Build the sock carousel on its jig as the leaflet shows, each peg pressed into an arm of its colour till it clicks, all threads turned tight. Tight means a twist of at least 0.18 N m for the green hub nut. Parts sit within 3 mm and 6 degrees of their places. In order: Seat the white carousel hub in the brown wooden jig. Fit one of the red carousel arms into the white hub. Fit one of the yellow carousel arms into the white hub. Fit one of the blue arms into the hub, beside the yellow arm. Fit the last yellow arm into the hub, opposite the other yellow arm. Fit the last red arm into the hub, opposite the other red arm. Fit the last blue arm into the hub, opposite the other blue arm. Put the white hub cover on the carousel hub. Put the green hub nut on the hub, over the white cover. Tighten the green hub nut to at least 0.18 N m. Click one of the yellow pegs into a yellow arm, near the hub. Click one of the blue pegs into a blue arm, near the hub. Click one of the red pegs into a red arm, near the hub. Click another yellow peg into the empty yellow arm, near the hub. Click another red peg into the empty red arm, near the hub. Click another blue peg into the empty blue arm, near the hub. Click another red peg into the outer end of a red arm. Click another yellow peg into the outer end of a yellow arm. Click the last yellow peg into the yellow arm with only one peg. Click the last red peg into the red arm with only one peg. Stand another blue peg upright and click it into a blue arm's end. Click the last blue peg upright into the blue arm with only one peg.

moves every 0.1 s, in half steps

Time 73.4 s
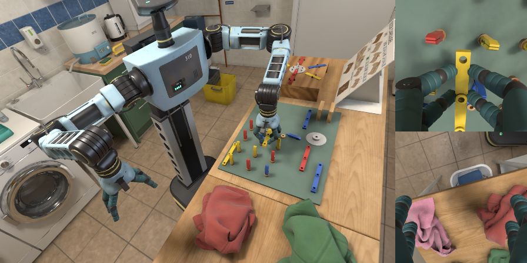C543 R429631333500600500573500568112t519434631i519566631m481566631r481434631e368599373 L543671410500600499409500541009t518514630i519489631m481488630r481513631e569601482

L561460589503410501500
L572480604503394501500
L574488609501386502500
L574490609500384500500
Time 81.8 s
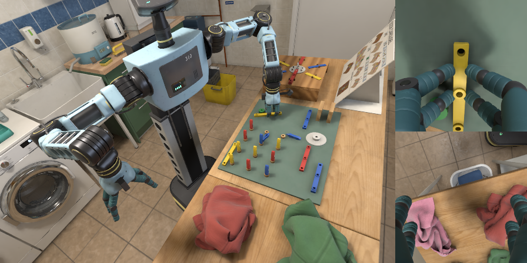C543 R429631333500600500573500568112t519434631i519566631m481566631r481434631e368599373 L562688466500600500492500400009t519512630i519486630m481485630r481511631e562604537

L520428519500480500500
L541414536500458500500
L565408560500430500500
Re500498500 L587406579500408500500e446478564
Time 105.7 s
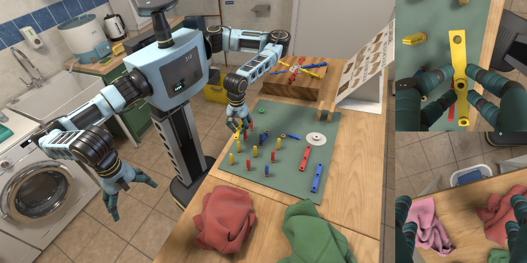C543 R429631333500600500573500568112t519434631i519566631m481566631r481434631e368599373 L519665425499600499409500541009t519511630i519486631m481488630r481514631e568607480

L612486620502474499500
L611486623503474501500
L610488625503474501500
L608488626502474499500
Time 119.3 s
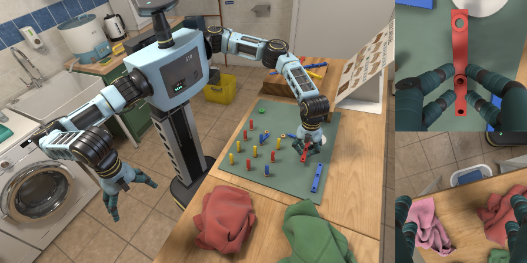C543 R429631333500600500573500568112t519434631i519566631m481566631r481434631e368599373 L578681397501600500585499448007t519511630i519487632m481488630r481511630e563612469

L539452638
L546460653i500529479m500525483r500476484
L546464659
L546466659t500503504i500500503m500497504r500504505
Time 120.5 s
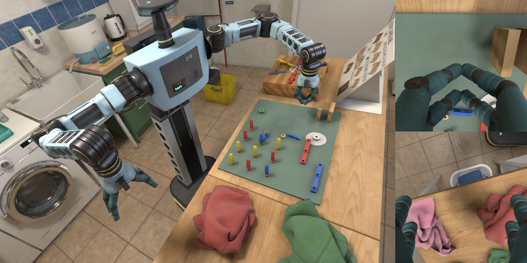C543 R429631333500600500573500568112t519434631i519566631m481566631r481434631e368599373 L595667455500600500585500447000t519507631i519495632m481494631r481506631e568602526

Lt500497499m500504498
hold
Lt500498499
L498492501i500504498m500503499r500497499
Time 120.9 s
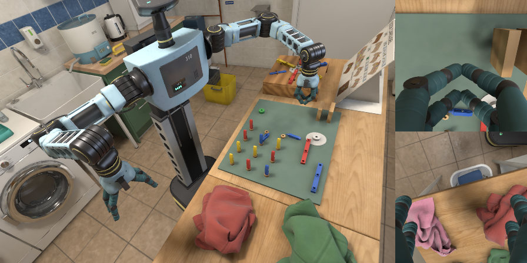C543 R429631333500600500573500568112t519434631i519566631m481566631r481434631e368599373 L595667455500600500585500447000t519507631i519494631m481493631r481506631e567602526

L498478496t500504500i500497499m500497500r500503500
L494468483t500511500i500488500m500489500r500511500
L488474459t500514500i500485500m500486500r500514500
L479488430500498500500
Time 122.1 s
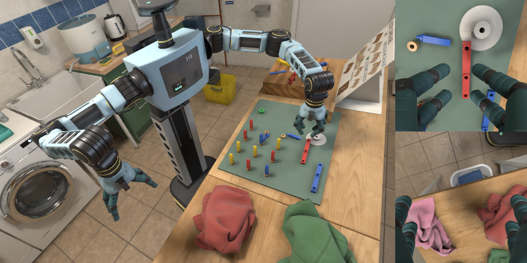C543 R429631333500600500573500568112t519434631i519566631m481566631r481434631e368599373 L581669406499600501587501451025t519520631i519479631m481480631r481520631e569607483

L477530425
L485532458
L495522485
hold
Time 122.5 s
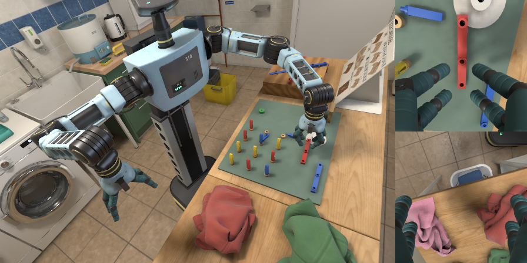C543 R429631333500600500573500568112t519434631i519566631m481566631r481434631e368599373 L579673398500600500587500451025t519520631i519479631m481480631r481520631e565610473

L501502502
hold
hold
L499518503
L499536503500498500500
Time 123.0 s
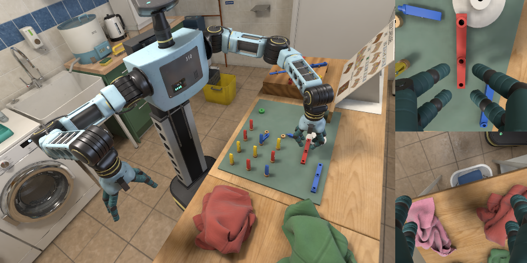C543 R429631333500600500573500568112t519434631i519566631m481566631r481434631e368599373 L579674398500600500587500451025t519520631i519479631m481480631r481520631e565610473

L500562504
L502576504
L502572504499500498500
L501558502
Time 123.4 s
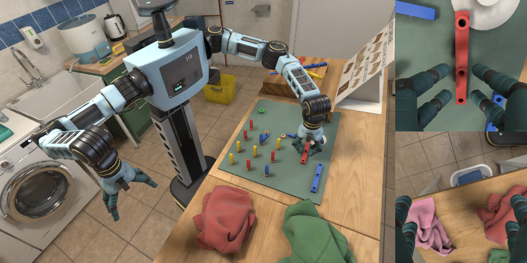C543 R429631333500600500573500568112t519434631i519566631m481566631r481434631e368599373 L579686398500600501587500451025t519520631i519479631m481480631r481520631e563615471

L499534503
L499516503
hold
hold
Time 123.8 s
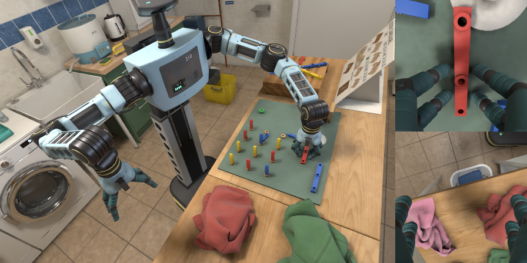C543 R429631333500600500573500568112t519434631i519566631m481566631r481434631e368599373 L579690398500600500587500451024t519520631i519480631m481480631r481520631e562617470

hold
Lt500496500i500505500m500504500r500495500
hold
Lt500496500m500504500r500495500
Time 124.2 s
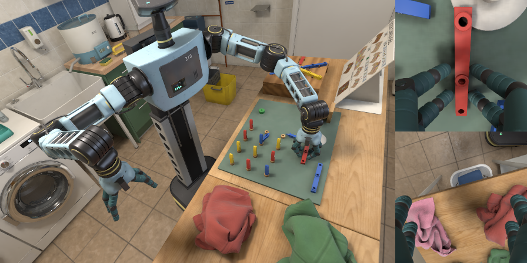C543 R429631333500600500573500568112t519434631i519566631m481566631r481434631e368599373 L579690398500600500587500451020t519517631i519481631m481483631r481516631e562617470

Lt500496500i500506500m500504500r500495500
Lt500496500m500504500r500496500
Lt500496500i500506499m500499500r500499500
Li500507499m500499500
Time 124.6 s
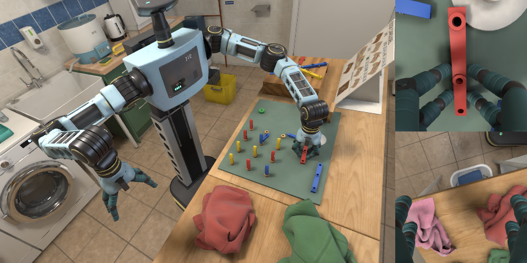C543 R429631333500600500573500568112t519434631i519566631m481566631r481434631e368599373 L579690398500600500587500452015t519513631i519481632m481484631r481514631e562617470

Lt500496498i500510496m500509497r500491497
Lt500486493i500526488m500525488r500476488
Lt500479488i500537479m500536479r500466479
Li500533481m500533480r500468480
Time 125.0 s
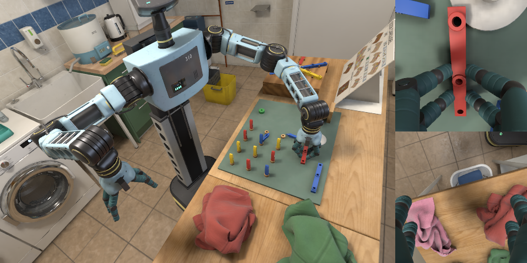C543 R429631333500600500573500568112t519434631i519566631m481566631r481434631e368599373 L579690398500600500587500451009t519510629i519485631m481486631r481512631e562617470

Lt500482490i500532482m500532481r500469481
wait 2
L502482505
L503462512
L508446532
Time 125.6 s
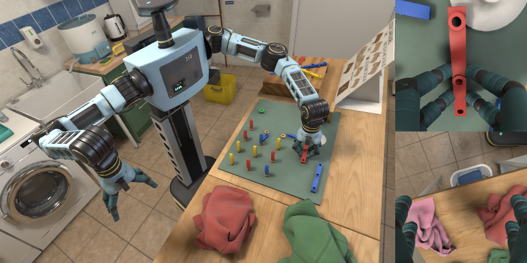C543 R429631333500600500573500568112t519434631i519566631m481566631r481434631e368599373 L579688398501600500587500451009t519510629i519485631m481486631r481512631e563616471

L516444559e535468561
L526450596500502500500
L535454625
L542458644501502502500
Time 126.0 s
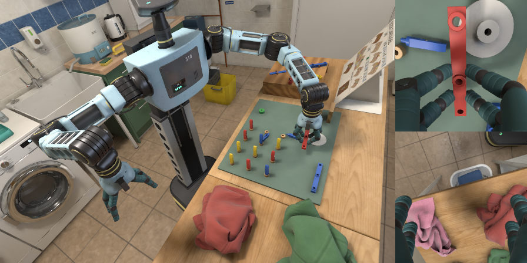C543 R429631333500600500573500568112t519434631i519566631m481566631r481434631e368600373 L583679411502600499587498451009t519510629i519485631m481486631r481512631e569611486

L543458652
L544458654502502504500
L542458654
L544460654501504502500
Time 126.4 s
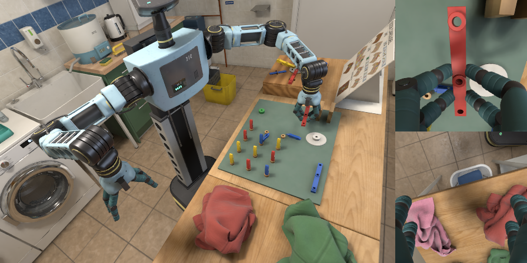C543 R429631333500600500573500568112t519434631i519566631m481566631r481434631e368599373 L591672436501600499587499450009t519510629i519485631m481486631r481512631e571606511

L544464654
L542466654
L542468654503502501500
L542468654
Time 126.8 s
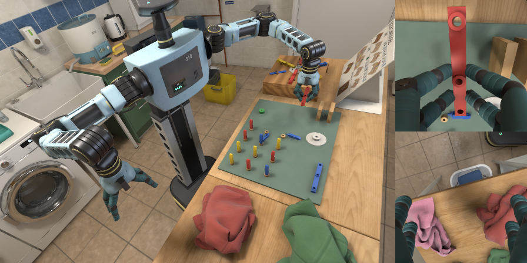C543 R429631333500600500573500568112t519434631i519566631m481566631r481434631e368599373 L598666462501600499586499449009t519510629i519485631m481486631r481512631e565601532

L544468654503502501500
L544468654
L544470654503502501500
L542470654
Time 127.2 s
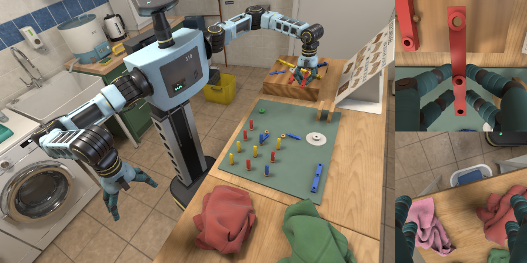C543 R429631333500600500573500568112t519434631i519566631m481566631r481434631e368599373 L606661488500600499585499448009t519510629i519485631m481486631r481512631e556597546

L542468654502504499500
L541468653e459490541
L541470653e466496531
L541476653500502500500e475502522
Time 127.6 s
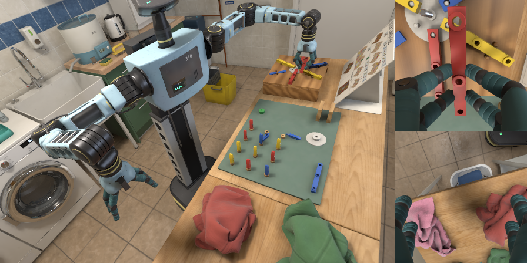C543 R429631333500600500573500568112t519434631i519566631m481566631r481434631e368599373 L614655514500600499584499446009t519510629i519485631m481486631r481512631e548595554

L543484652
L541494646502502499500
L537506635
L529532607t500483491
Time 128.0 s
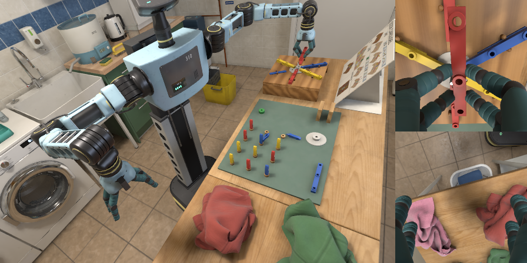C543 R429631333500600500573500568112t519434631i519566631m481566631r481434631e368599373 L621654539500600499584500445009t519510629i519485631m481486631r481512631e546595555

L520558577
L510570542
L505564520
L500540504
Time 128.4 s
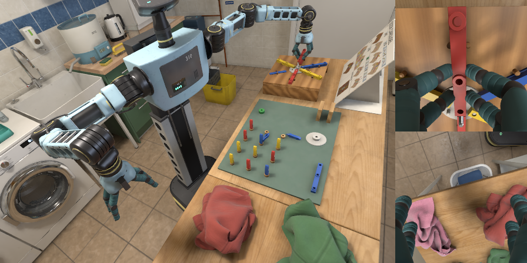C543 R429631333500600500573500568112t519434631i519566631m481566631r481434631e368599373 L624664549500600499584500445009t519510629i519485631m481486631r481512631e549596553

L498518501
hold
hold
Lm500533480r500469480
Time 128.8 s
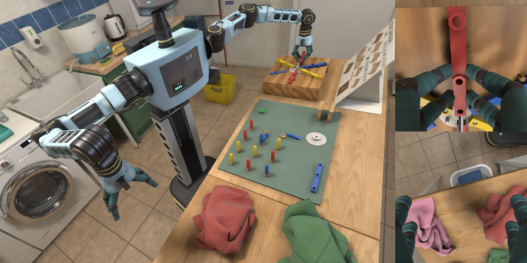C543 R429631333500600500573500568112t519434631i519566631m481566631r481434631e368599373 L624667549500600500584500445009t519510629i519485631m481486631r481512630e549596553

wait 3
L496498500
L495498498
hold
hold
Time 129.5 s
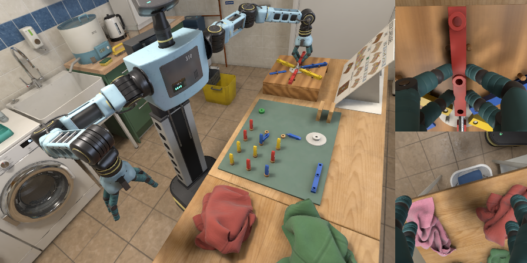C543 R429631333500600500573500568112t519434631i519566631m481566631r481434631e368599373 L624667549500600500584500445009t519510629i519485631m481486631r481512630e548596553

hold
L498504501498500501500
L499508503497500503500
L499512503
L499514503
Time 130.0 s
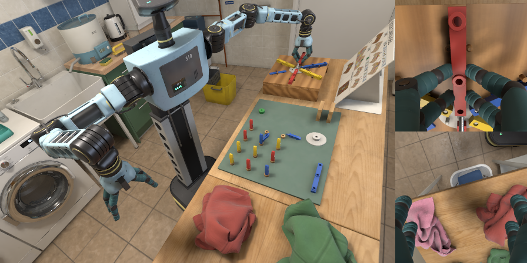C543 R429631333500600500573500568112t519434631i519566631m481566631r481434631e368599373 L624668549499600499584500445009t519510629i519485631m481486631r481511630e549596553

L498516501
L498518501
hold
hold
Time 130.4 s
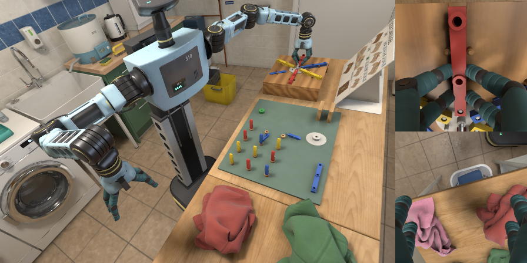C543 R429631333500600500573500568112t519434631i519566631m481566631r481434631e368599373 L624671549499600499584500445009t519510629i519485631m481486631r481511630e550597552

hold
Lt500487494i500525488m500526486r500475486
L498498501t500495498i500509497m500509496r500491496
Lt500501500i500499500m500499500r500501500
Lt500503500i500497500m500497500r500503500
Lt500504500i500496500m500496500r500504500
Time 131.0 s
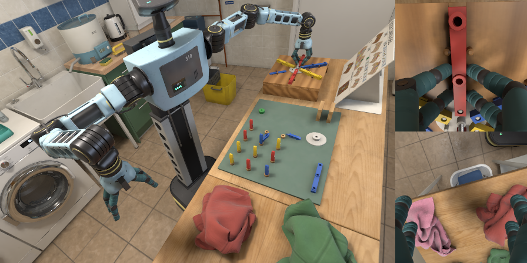C543 R429631333500600500573500568112t519434631i519566631m481566631r481434631e368599373 L624671549499600499584500445015t519513630i519482631m481483631r481514631e550597552

L498494501
L498474501t500503500r500504500
L498452495t500503501i500500499
L493432475500498500500t500503501i500501500r500503500
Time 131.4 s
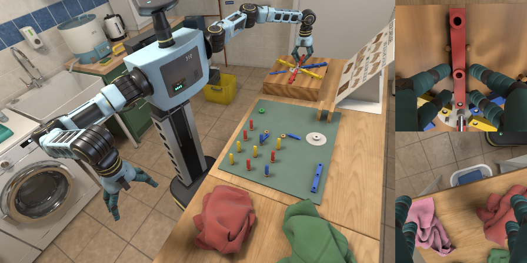C543 R429631333500600500573500568112t519434631i519566631m481566631r481434631e368599373 L624666548499600499584500445021t519517630i519480631m481481631r481518631e549596552

L488424446t500503501i500500501
L483434409500496500500i500500501m500499500e493498508
L478452376500496500500e502504499
L476476351500496500500
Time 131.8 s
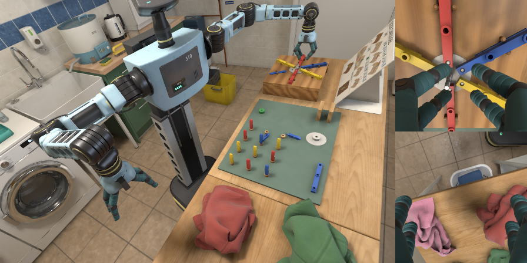C543 R429631333500600500573500568112t519434631i519566631m481566631r481434631e368599373 L622657536500600499585500447023t519519631i519480632m481480631r481520631e548595554

L474494338498496501500
L472508333498494501500
L469514332498494501500
L469518332500494500500
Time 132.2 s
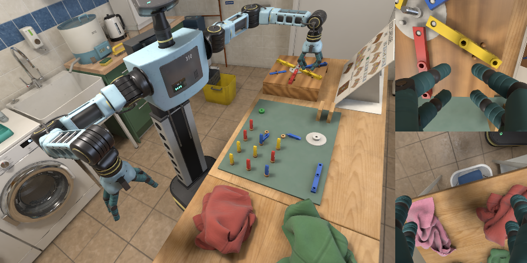C543 R429631333500600500573500568112t519434631i519566631m481566631r481434631e368599373 L617657504500600499587500450023t519520631i519480632m481480631r481520631e553596549

L469520332
L470520333498496501500
L470520333498494501500
L471518335
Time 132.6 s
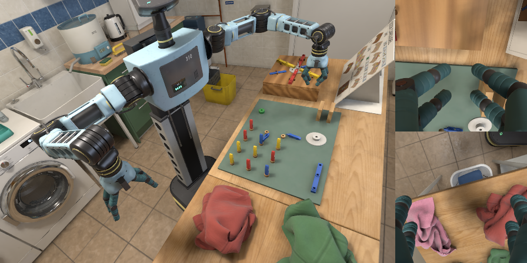C543 R429631333500600500573500568112t519434631i519566631m481566631r481434631e368599373 L612661475499600500588500453023t519520631i519480632m481480631r481520631e562600537

L471518335499494498500e548516394
L471518335e544510381
L473518334499494498500e534514372
L473518334e525514363
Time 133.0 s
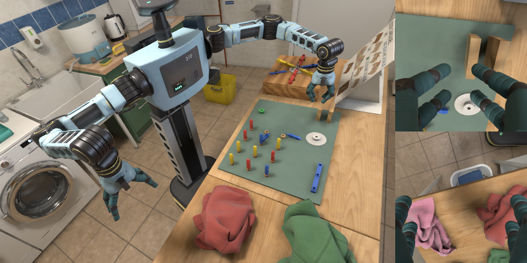C543 R429631333500600500573500568112t519434631i519566631m481566631r481434631e368599373 L608664451500600500589500455023t519520631i519480632m481480631r481520631e570602517

L471518335497494499500e513520355
L473518341499494498500e499516353
L474518351
L481522386499496498500
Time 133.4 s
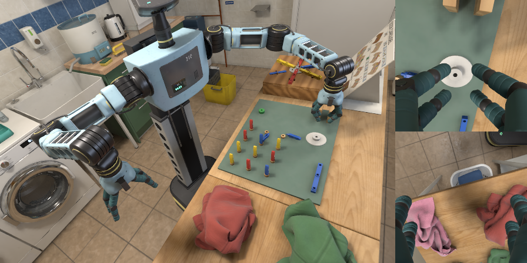C543 R429631333500600500573500568112t519434631i519566631m481566631r481434631e368599373 L603667420499600501591501458023t519520631i519480632m481480631r481520631e571605492

L487526423
L493520461
hold
hold
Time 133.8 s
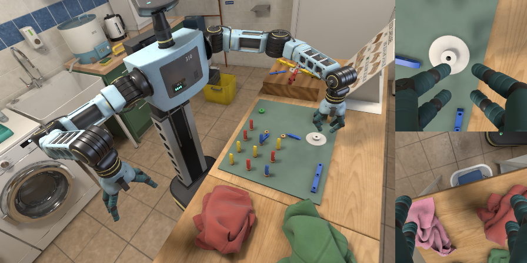C543 R429631333500600500573500568112t519434631i519566631m481566631r481434631e368600373 L602671412500600500591500459023t519520631i519480632m481480631r481520631e568607481

hold
hold
L499500503
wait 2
L500500504
hold
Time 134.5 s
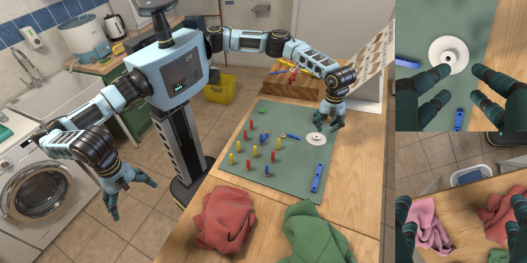C543 R429631333500600500573500568112t519434631i519566631m481566631r481434631e368600373 L602671412500600500591500459023t519520631i519480632m481480631r481520631e569607481

L500500504
hold
hold
B502496497
B506485489
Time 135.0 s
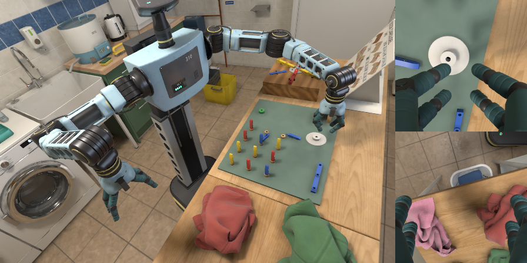C543 R429631333500600500573500568112t519434631i519566631m481566631r481434631e367600373 L602671412500600500591500459023t519520631i519480632m481480631r481520631e568607481

B511470478
B515458469
B516454466
L494496496 B515459470
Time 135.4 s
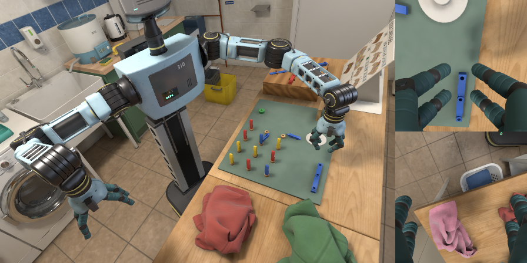C543 R409632319500600500579500562112t519434631i519566631m481566631r481434631e352600365 L588671384500600500587500451023t519520631i519480632m481480631r481520631e561607456

B511470478
B506486489
hold
hold
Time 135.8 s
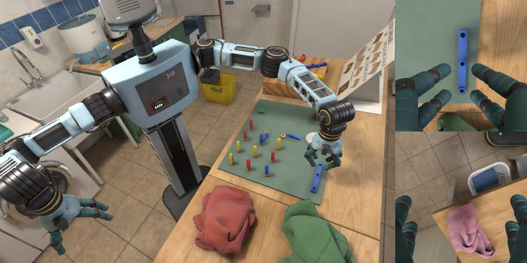C543 R399631314500600500581500559112t519434631i519566631m481566631r481434631e344600361 L580671371500600500585500448023t519520631i519480632m481480631r481520631e557607445

hold
hold
hold
hold
